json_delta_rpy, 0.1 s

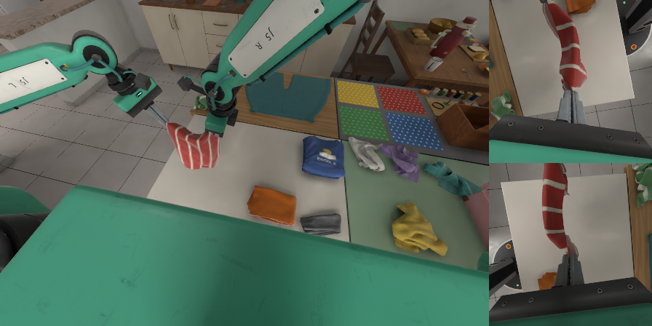R 447 173 1120, 16 26 -95, 99 1 16, 2. L 450 353 1128, 8 -28 -96, -89 42 -20, 2. Base. Head 12 58. Camera 122 18 1501, 52 11 -85, 21 -98 0

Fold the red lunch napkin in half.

{"right": {"position": {"x": -1.0, "y": -1.6, "z": -0.5}, "rotation": {"roll": -0.4, "pitch": -0.1, "yaw": -0.2}, "grip": 0.00}, "left": {"position": {"x": -1.7, "y": -0.3, "z": -2.3}, "rotation": {"roll": 0.2, "pitch": 0.0, "yaw": 3.1}, "grip": 0.00}}
